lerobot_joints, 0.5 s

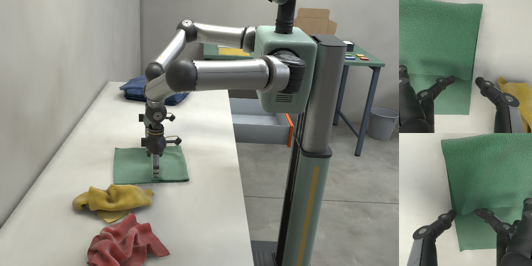R joints 96 17 -121 89 -61 6 62, 541 -97 847, 0 0 -100, -17 99 0, 34, tips 0 -26 145, 23 102 130, 0 25 146, -23 97 134. L joints 96 28 -119 102 -63 -1 82, 499 144 849, 1 0 -100, -15 99 0, 37, tips 0 28 145, 23 -102 129, 0 -27 147, -23 -102 129. Torso joints 757. Base. Camera 339 1507 1625, 0 -91 -41, -100 -2 5
{"right_j1.pos": 95.9, "right_j2.pos": 17.2, "right_j3.pos": -120.7, "right_j4.pos": 89.1, "right_j5.pos": -61.3, "right_j6.pos": 5.9, "right_j7.pos": 62.1, "right_grip.pos": 27, "right_thumb_x.pos": 0.0, "right_thumb_y.pos": -26.4, "right_thumb_z.pos": 144.9, "right_index_x.pos": 23.0, "right_index_y.pos": 101.9, "right_index_z.pos": 129.5, "right_middle_x.pos": 0.0, "right_middle_y.pos": 25.4, "right_middle_z.pos": 146.4, "right_ring_x.pos": -23.0, "right_ring_y.pos": 97.4, "right_ring_z.pos": 133.7, "left_j1.pos": 95.9, "left_j2.pos": 27.6, "left_j3.pos": -119.2, "left_j4.pos": 101.8, "left_j5.pos": -63.1, "left_j6.pos": -0.7, "left_j7.pos": 81.5, "left_grip.pos": 30, "left_thumb_x.pos": 0.0, "left_thumb_y.pos": 28.5, "left_thumb_z.pos": 145.0, "left_index_x.pos": 23.0, "left_index_y.pos": -102.4, "left_index_z.pos": 129.3, "left_middle_x.pos": 0.0, "left_middle_y.pos": -26.6, "left_middle_z.pos": 146.6, "left_ring_x.pos": -23.0, "left_ring_y.pos": -102.3, "left_ring_z.pos": 129.4, "t1.pos": 757.0, "forward.pos": 0.0, "left.pos": 0.0, "turn_left.pos": 0.0}

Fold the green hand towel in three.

{"right_j1.pos": 97.7, "right_j2.pos": 15.6, "right_j3.pos": -119.8, "right_j4.pos": 84.0, "right_j5.pos": -63.3, "right_j6.pos": 10.1, "right_j7.pos": 59.1, "right_grip.pos": 30, "right_thumb_x.pos": 0.0, "right_thumb_y.pos": -28.3, "right_thumb_z.pos": 145.0, "right_index_x.pos": 23.0, "right_index_y.pos": 102.4, "right_index_z.pos": 129.0, "right_middle_x.pos": 0.0, "right_middle_y.pos": 26.7, "right_middle_z.pos": 146.5, "right_ring_x.pos": -23.0, "right_ring_y.pos": 101.9, "right_ring_z.pos": 129.2, "left_j1.pos": 97.9, "left_j2.pos": 27.1, "left_j3.pos": -117.7, "left_j4.pos": 98.2, "left_j5.pos": -65.2, "left_j6.pos": 3.1, "left_j7.pos": 79.7, "left_grip.pos": 30, "left_thumb_x.pos": 0.0, "left_thumb_y.pos": 28.4, "left_thumb_z.pos": 144.9, "left_index_x.pos": 23.0, "left_index_y.pos": -101.9, "left_index_z.pos": 129.3, "left_middle_x.pos": 0.0, "left_middle_y.pos": -26.9, "left_middle_z.pos": 146.5, "left_ring_x.pos": -23.0, "left_ring_y.pos": -102.3, "left_ring_z.pos": 129.3, "t1.pos": 756.9, "forward.pos": 0.0, "left.pos": 0.0, "turn_left.pos": 0.0}
